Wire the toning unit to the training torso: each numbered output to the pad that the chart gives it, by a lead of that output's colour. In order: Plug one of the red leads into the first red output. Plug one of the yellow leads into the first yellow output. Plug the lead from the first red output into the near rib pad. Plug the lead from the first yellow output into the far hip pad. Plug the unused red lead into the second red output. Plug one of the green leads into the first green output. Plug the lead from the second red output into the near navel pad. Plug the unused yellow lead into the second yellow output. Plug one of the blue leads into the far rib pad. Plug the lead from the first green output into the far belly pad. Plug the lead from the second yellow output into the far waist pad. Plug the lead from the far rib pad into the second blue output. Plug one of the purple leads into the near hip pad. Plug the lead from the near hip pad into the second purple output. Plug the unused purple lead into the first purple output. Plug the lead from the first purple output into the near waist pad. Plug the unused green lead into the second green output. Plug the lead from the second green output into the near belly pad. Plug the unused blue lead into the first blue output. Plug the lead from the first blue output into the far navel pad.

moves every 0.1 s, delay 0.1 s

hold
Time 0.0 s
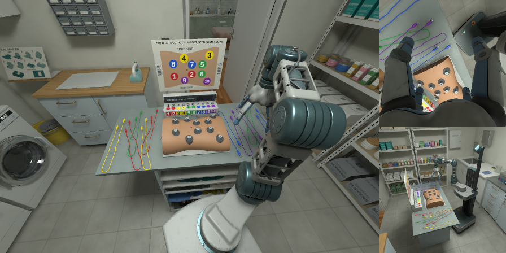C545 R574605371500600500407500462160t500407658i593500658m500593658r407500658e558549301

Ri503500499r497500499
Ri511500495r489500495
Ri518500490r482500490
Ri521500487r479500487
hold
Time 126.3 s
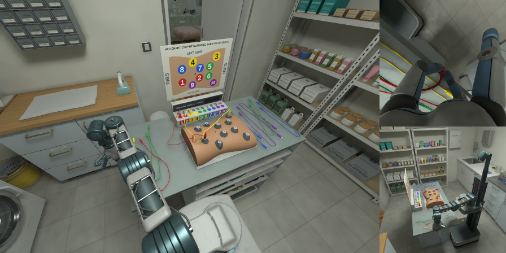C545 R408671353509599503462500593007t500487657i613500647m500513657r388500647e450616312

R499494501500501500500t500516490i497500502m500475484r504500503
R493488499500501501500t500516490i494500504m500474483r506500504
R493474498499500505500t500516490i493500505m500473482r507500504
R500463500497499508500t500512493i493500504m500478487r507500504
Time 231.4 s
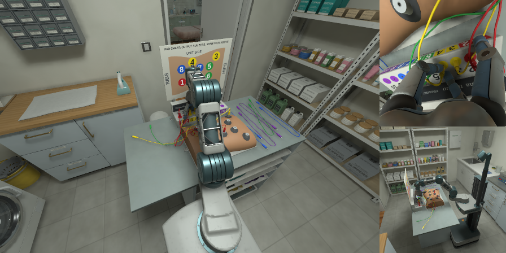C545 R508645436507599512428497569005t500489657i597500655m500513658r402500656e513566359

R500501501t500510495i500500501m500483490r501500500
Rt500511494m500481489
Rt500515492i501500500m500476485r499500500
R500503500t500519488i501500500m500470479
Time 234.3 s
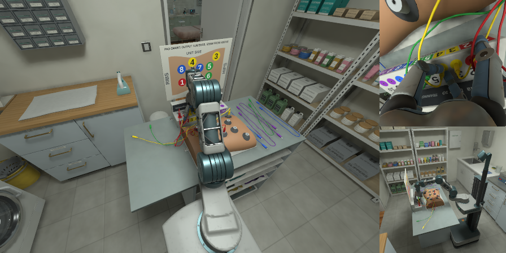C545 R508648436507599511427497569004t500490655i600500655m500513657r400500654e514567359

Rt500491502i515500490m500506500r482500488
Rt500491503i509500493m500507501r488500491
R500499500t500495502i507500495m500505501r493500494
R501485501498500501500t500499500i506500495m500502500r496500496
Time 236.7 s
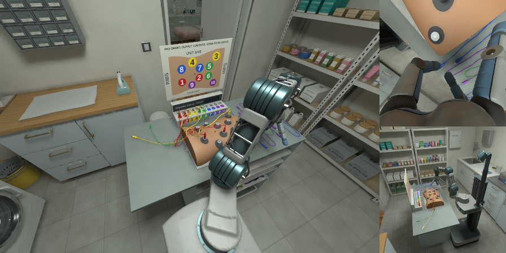C545 R607640378499600500588501547019t500480657i624500638m500519657r376500638e559555331

R524526486
R511517494
hold
hold
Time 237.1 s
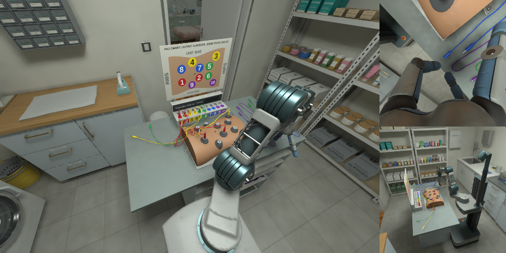C545 R617649372499600500588500548019t500480657i624500638m500519657r376500638e564557331

hold
R499500501
hold
hold
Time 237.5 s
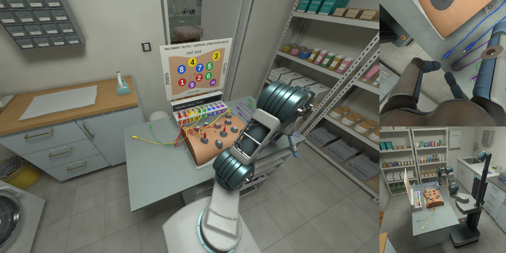C545 R617649372500600500588500548019t500480657i624500638m500519657r376500638e564556331

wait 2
R497515505
R494530510500501500500
R493534511
R495529509
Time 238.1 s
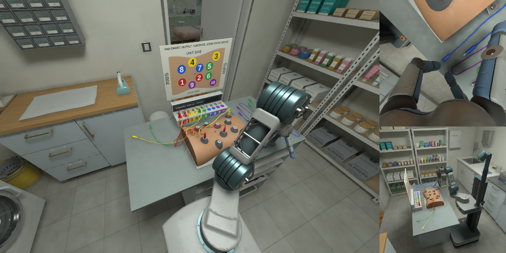C545 R615657375500600500588501547019t500480657i624500638m500519657r376500638e566559335

R497524504500500499500
R499520501
R500512500
hold
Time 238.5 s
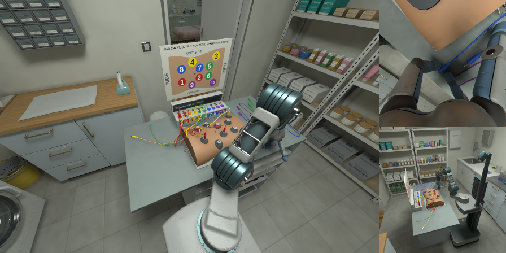C545 R614667376500600499588500547019t500481657i624500638m500519657r376500638e568562338

hold
Rt500504500m500496500
R500502500
Rt500504500m500496500
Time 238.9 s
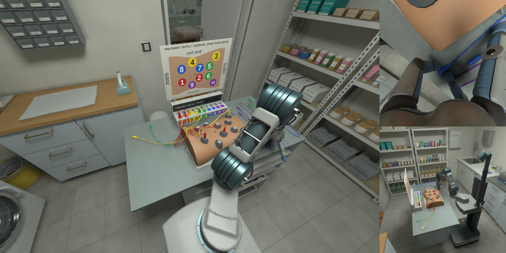C545 R614667377500600500588500547014t500483657i624500638m500516657r376500638e568562338

Rt500504500m500496500
Rt500504500m500496500
Rt500504500m500496500
Rt500500499m500499500
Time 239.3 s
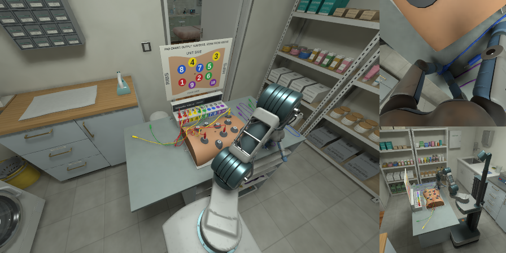C545 R614667377501600500588500547007t500487657i624500638m500513658r376500638e568562338

Rt500502498i498500502m500496497r502500502
Ri496500503r504500503
Rt500503499i495500504m500496498r505500504
Ri495500504r505500504
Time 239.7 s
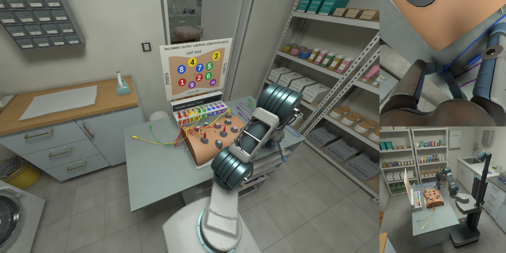C545 R614667377501600500588499547006t500487656i620500641m500513656r380500641e568562338

Ri493500505r507500505
hold
Ri495500504r505500504
hold
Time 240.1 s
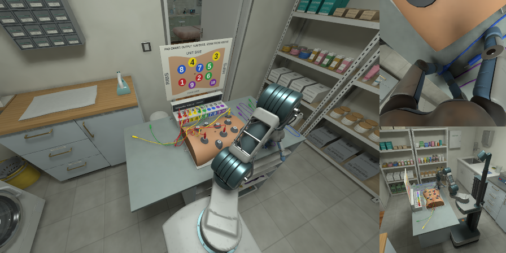C545 R614667377501600500588500547006t500487657i614500646m500513657r386500646e568562338

hold
R500498500
R500493500
R500481500i499500501r501500500
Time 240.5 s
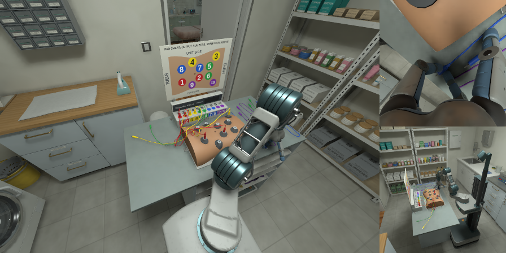C545 R614666377500600500588500547006t500487657i612500648m500513657r388500648e568561338

R500470500
R500458500i499500500
R502455498501501501500i501500499
R514481489505505503500
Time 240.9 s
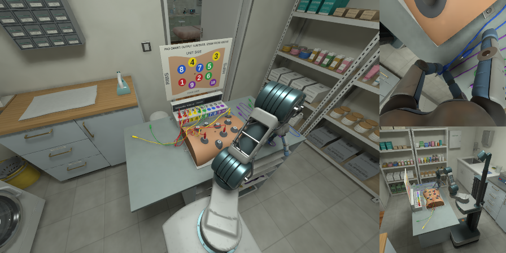C545 R614650376500600501588499547006t500487657i612500648m500513657r389500648e563557333

R525515480509509505500i499500500
R525537481507508504500
R517541486
R509532489501501500500
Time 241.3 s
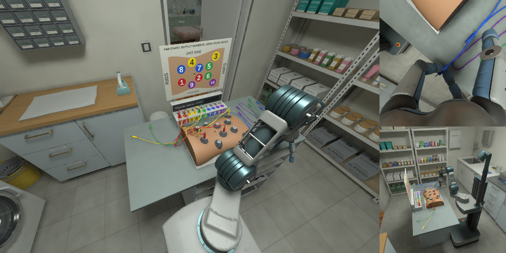C545 R623661370496600509592500538006t500487657i611500648m500513657r389500648e573560330

R506522488
R505511489
R502505493
R502502495
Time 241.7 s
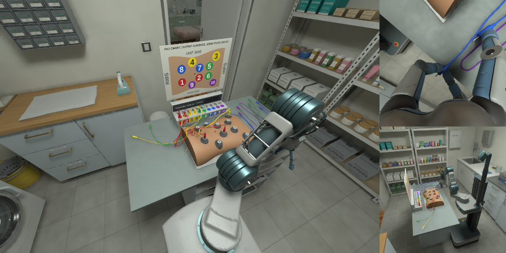C545 R625667366496599510593500538006t500487657i610500648m500513657r389500648e577561329

R502502496
R501502497
R500503499
R500503500
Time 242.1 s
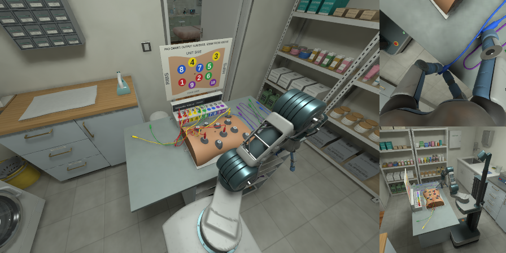C545 R626668364496599510593500538006t500487657i610500648m500513657r389500648e577561329

R500504500
R500505501
R499506501
R499505501
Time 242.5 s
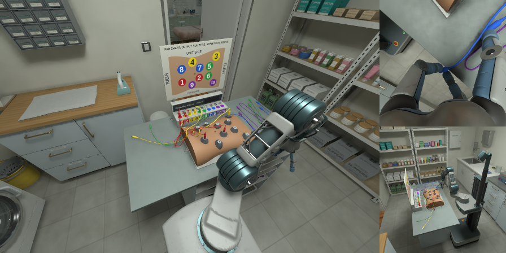C545 R626670364496599510593500537006t500487657i610500648m500513657r389500648e578562329

R499505502
R497504506
R496502509
hold
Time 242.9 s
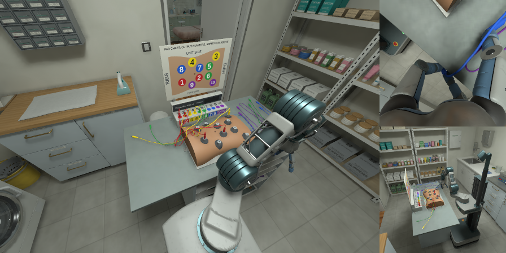C545 R626671365496599509593500537007t500486657i611500648m500513657r389500648e578563330

hold
R497500506
hold
R497499507
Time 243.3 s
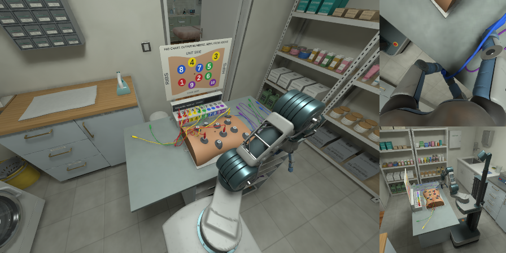C545 R626671365496599509593500537008t500486657i611500648m500513657r389500648e578563330

Rt500505498i501500500m500493497r499500500
Rt500511494m500484491r500500501
R497499505t500517490i497500502m500474484r504500503
R499496500500499500500t500519489i493500504m500471481r506500504
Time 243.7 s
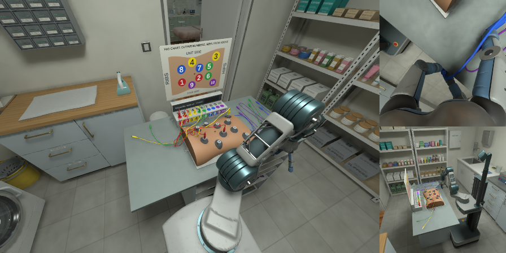C545 R625671365496599509593500537006t500487657i611500648m500512657r389500649e578563330

R502489494499499499500i493500505
R502474493495500498500i493500504r505500503
R498461495492502497500t500516491i492500504m500475484r505500503
R479456504493509498500t500514493i495500503m500479487r505500503
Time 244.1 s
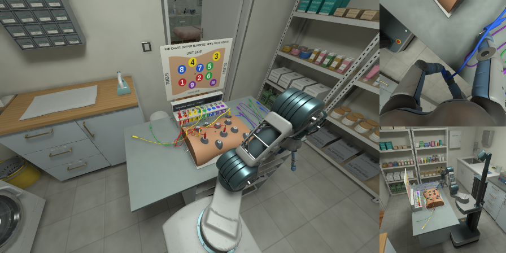C545 R626661363499600503593500537005t500488656i602500653m500512657r395500652e573559329

R460458509496518499500t500516491i495500502m500476484
R448461512498523499500t500517489m500473482
R445463513499524500500t500518489m500472481
R443466514499525501500
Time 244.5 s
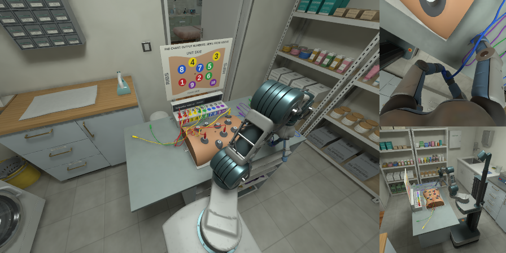C545 R606644367501600500600499507005t500488656i597500656m500512657r398500654e552552327

R440469514500526501500
R439470515500526501500
R439470515500525501500
R440471515499523501500
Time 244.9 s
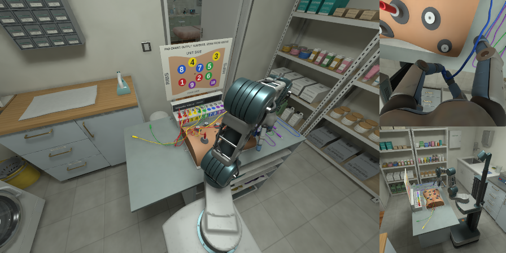C545 R581631373501600500595500470005t500488656i597500656m500512657r399500654e533549322

R440472515499519501500
R438476515500511500500
R437482515
R436490515
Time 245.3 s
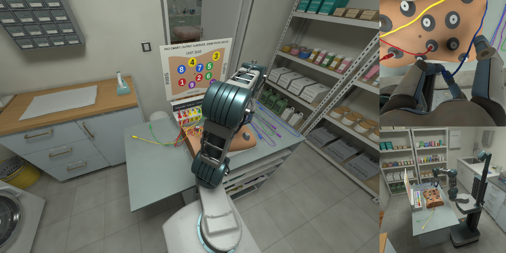C545 R554621380501600500588499453005t500488656i597500655m500512657r399500654e519549317

R435497516
R435501516
R435503515
R438509514502500500500
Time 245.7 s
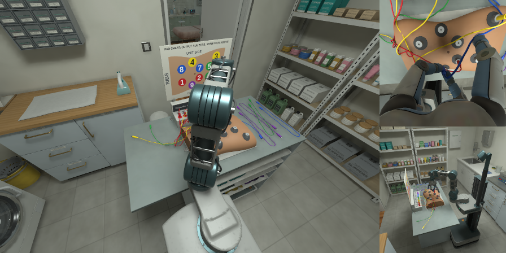C545 R526620386501600499588499453005t500488656i597500655m500512657r399500654e510549317

R445516513504500499500
R466522507507499497500
R488525502508499496500
R500516499
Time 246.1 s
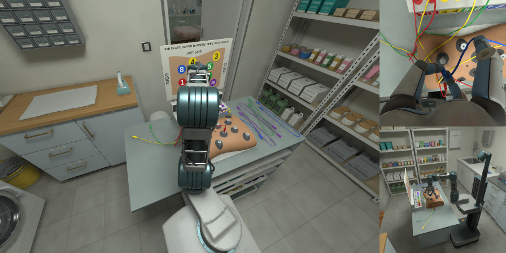C545 R511629390505600507588499453005t500488656i597500655m500512657r399500654e504549315

R502506500502500500500
R502500500501500500500t500516491i500500501m500475484
R501499500t500510495i499500501m500483491r501500500
Rt500508496m500487493
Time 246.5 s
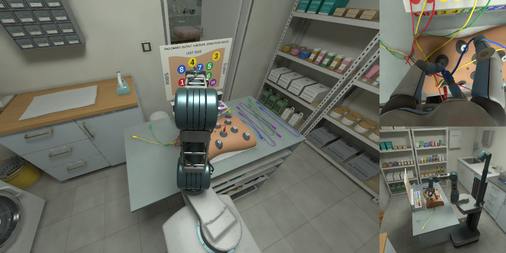C545 R511631390506599509588499453005t500488656i597500656m500512657r399500655e503549314

hold
Rr503500501
R501503501501500500500
R502505503502500500500
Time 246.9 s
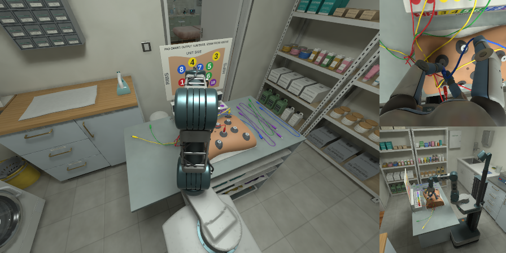C545 R511631390506599510588500453006t500487657i596500656m500513657r402500655e503549314

R502505502502500500500
R501504501
R500503500
R500503500
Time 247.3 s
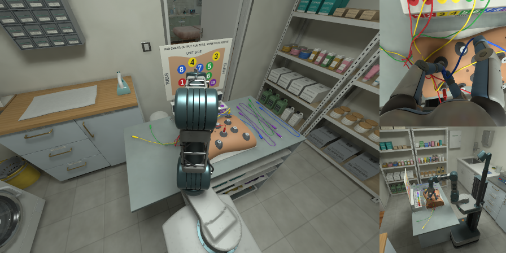C545 R512633391506599512588500453006t500487657i596500656m500513657r402500656e503549314

hold
hold
hold
R499502499t500510495i501500499m500484491
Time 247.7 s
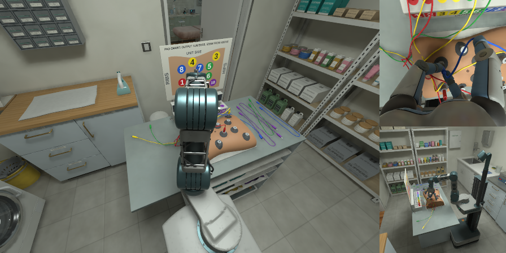C545 R512633391506599512588500453006t500487657i596500656m500513657r402500656e503549314

R498504498m500483491
R499506499
R500506500t500512494m500481489
R500506501t500514492m500478486
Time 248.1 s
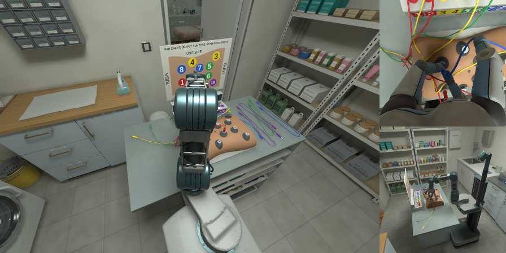C545 R511635390506599512588500453006t500488657i597500656m500512657r402500656e503549314

R500507500t500516491m500475484
R500508500t500518489m500472481
R500509501t500520487m500469478
R500510501t500522486m500466475
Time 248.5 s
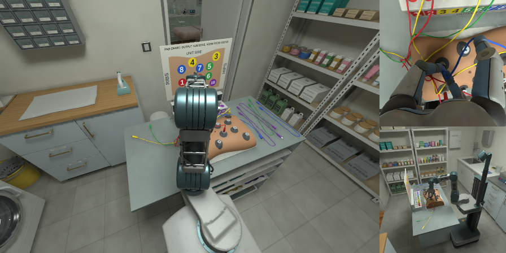C545 R511637391506599512588501453004t500488656i597500655m500512657r402500656e503549315

R500509501
R500509501
hold
R500505501
R500501501
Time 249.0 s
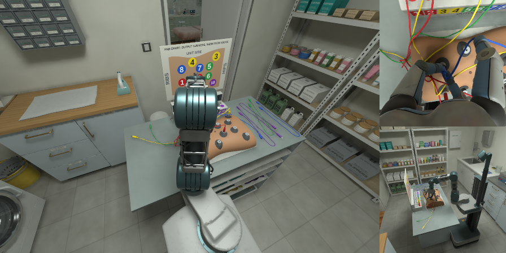C545 R511637391506599512588501453004t500488656i597500655m500512657r402500656e503549315

R500499502
R500497502
hold
hold
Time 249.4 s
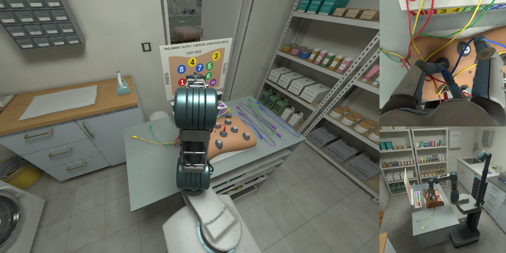C545 R511636390506599511588500453004t500488656i597500655m500512657r402500656e503549315

R500500500500500500500
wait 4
Rt500517490i505500498m500472481r495500498
Rt500505496i513500493m500489492r484500491
Rt500495501i519500488m500504500r481500488
Rt500493502m500507501r482500487
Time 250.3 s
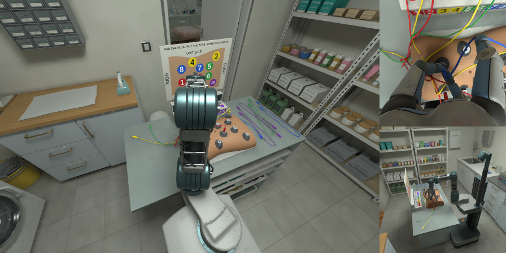C545 R511637390506599511588500453006t500487656i605500652m500513657r393500651e503549315

Rt500493502i512500491m500507501r487500490
Rt500496501i507500495
Rt500499500m500502500r495500496
R500499500i504500497
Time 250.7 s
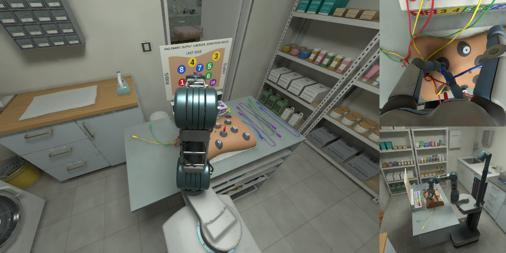C545 R511636390506599511588500453020t500480658i620500641m500520657r377500639e503549315

R500485500498500501500i504500497m500499500
R500467501496500502500
R491461505494500503500
R478466509491500504500
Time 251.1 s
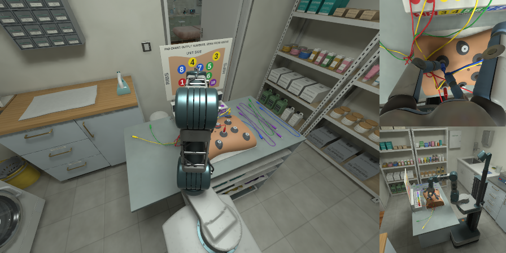C545 R511627390504600508588500453020t500480658i624500638m500519657r376500638e504549316

R460486514493498503500
R446506517497495502500
R437519518499486501500
R437524518500476500500
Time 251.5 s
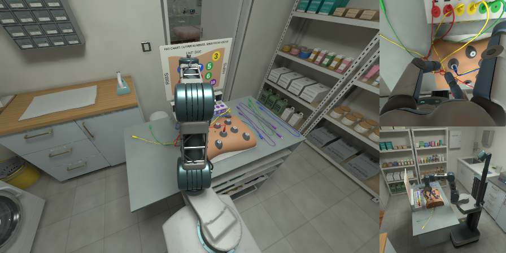C545 R492624396500600500591500458019t500480658i624500638m500519657r376500638e499552327

R438527519500469500500
R438527518501466501500
R438527518501466501500
R439526519501468501500
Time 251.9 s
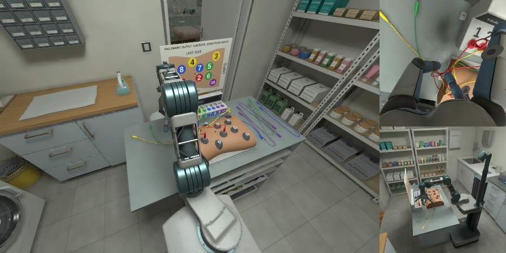C545 R466635404501600499600499502019t500480658i624500638m500519657r376500638e488559339

R439526519501477501500
R440526518501488501500
R448523515501495501500
R461518511
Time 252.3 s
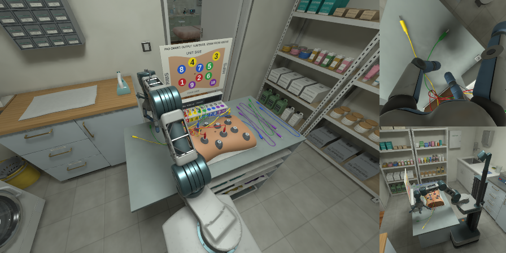C545 R441645411501600499595499530019t500480658i624500638m500519657r376500638e474574350

R478510507
hold
R499500501
hold
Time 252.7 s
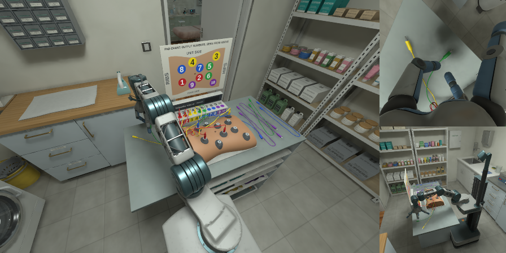C545 R433649414500600500595500530019t500480658i624500638m500519657r376500638e471579353

R500501501500500500500
R498512505
R497526510
R497534512
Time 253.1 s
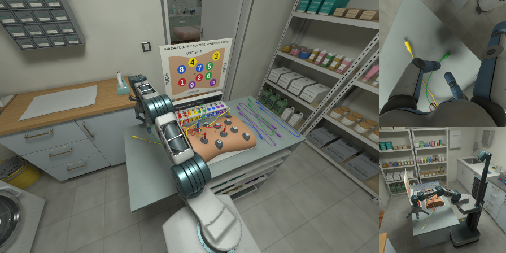C545 R432652415500600500595500530019t500480658i624500638m500519657r376500638e470583355

R497532511
R498526506
R499522502
R500513501
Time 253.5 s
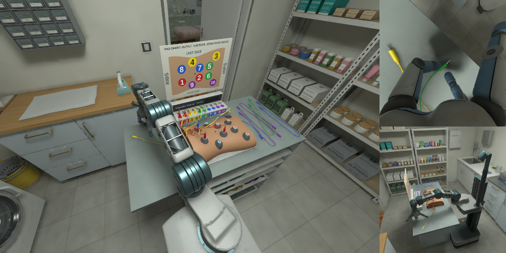C545 R431665419500600500595500530019t500480658i624500638m500519657r376500638e468590358

R500505500
hold
hold
Rt500505500m500495500
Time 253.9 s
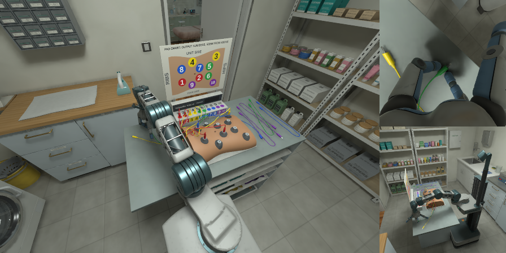C545 R431667419500600500595500531018t500481657i624500638m500519657r376500638e468590358

hold
Rt500505500m500495500
Rt500505500m500495500
Rt500505500m500495500
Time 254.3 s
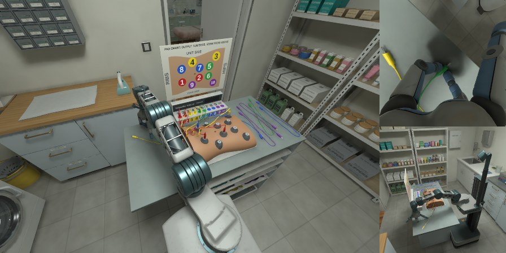C545 R431667419500600500595500531008t500487658i624500638m500514658r376500638e468590358

Rt500501499m500499499
Rt500502498i498500502m500495497r502500502
Ri496500504r504500504
Rt500504499i495500504m500494498r505500505
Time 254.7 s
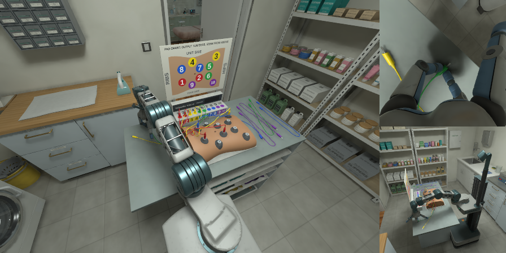C545 R431667419500600500595500530006t500487657i622500640m500513657r377500639e468590358

Ri496500504m500495498r505500504
Ri496500503
Ri495500504r503500502
Rr505500504
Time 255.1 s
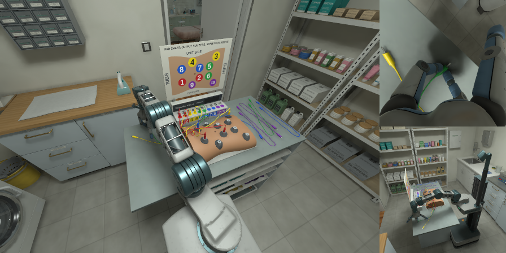C545 R431667419500600500595500531006t500488658i617500644m500513658r383500644e468590358

R501501500i496500503r506500504
R501497500
R500492499499499500500
R498485496500497500500
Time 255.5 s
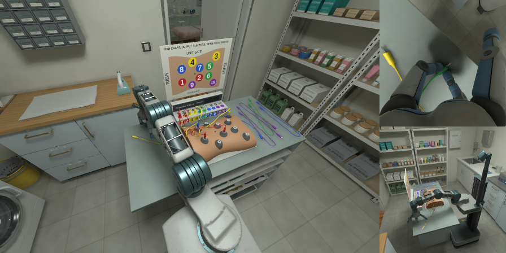C545 R431666419500600500595500531006t500488658i613500647m500513657r388500648e469590358

R492485488500493500500
R482491473500484500500i498500501
R475498462500477499500
R474500456500473499500
